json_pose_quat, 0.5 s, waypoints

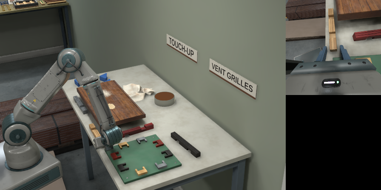R 390 -143 21, 25 71 -67, 94 -33 0, 43. Base. Camera -403 -1343 993, 59 67 -45, 73 -68 -5
{"arm": {"position": [0.390, -0.143, 0.021], "rotation": [0.238, -0.745, -0.527, -0.333], "gripper": 0.043}, "base": [0.000, 0.000, 0.000]}

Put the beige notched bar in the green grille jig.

{"arm": {"position": [0.398, -0.120, 0.022], "rotation": [0.218, -0.757, -0.535, -0.305], "gripper": 0.044}}
